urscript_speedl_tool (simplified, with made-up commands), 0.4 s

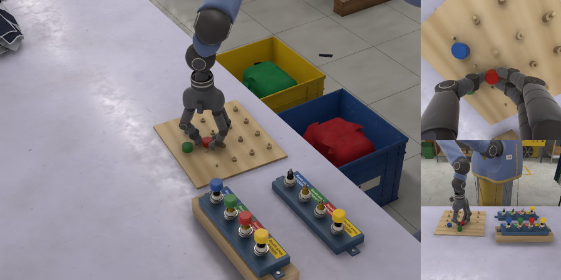R -63 1194 1505, 1 100 0, 98 -1 -20, 19, tips 0 -22 176, 15 20 178, -15 19 178. Base. Camera 2124, -3 62 78, 100 4 0

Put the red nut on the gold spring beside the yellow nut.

speedl(in_tool([0.000, -0.002, -0.085, 0.00, 0.00, -0.13]), a=5)
rq_move(248)
set_thumb([0.000, 0.000, 0.000])
set_index([0.000, 0.000, 0.000])
set_middle([0.000, 0.000, 0.000])
set_base([0.000, 0.000, 0.000])
